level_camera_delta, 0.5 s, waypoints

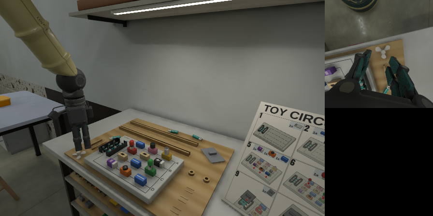R -295 341 548, 1 100 0, -43 1 90, 49. Camera 1213, 0 35 94, 100 -1 0

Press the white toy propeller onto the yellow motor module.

R478516501500500501500
